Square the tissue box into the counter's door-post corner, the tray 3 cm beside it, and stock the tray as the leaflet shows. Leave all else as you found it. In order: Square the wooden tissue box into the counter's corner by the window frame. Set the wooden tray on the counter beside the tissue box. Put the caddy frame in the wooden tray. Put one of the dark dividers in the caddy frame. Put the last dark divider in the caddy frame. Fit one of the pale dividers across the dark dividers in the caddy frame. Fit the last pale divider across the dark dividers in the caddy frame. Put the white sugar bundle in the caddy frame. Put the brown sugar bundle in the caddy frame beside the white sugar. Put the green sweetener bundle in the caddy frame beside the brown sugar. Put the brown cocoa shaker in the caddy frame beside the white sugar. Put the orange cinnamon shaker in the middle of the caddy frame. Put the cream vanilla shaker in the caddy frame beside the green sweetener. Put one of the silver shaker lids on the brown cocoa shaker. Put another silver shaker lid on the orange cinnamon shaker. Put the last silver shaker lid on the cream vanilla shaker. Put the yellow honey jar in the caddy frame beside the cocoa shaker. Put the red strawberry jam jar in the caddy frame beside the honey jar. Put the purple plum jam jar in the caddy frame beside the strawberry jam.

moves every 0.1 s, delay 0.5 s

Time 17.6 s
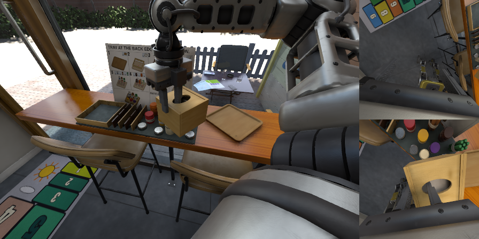C540 R491558328500600500576500565036e558506332 L381505256500600500576500565110e401480192 E459540

B527502569
B525502565
B523501559
B521501552
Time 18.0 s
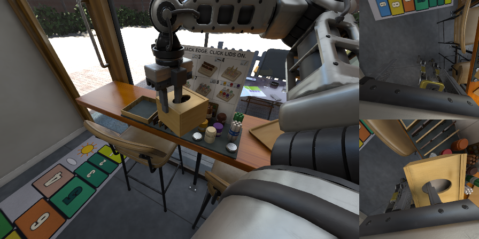C540 R491558328500600500576500565036e558506332 L381505256500600500576500565110e401480192 E459540

B518501544
L501500501 B514501537
R501499499 B511500529
B508500520
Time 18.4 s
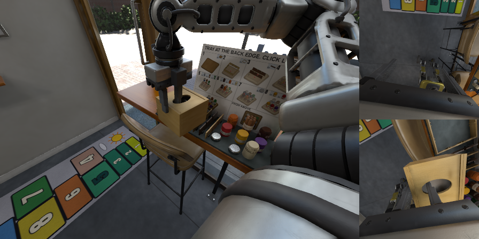C540 R491558328500600500576500565036e563506329 L381505256500600500576500565110e402480194 E459540

B504500511
R501499500
L501499500
R501499500
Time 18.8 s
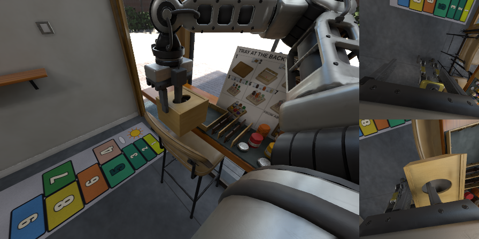C540 R491558328500600500576500565036e561506330 L381505256500600500576500565110e402480193 E459540

hold
hold
hold
L500500499
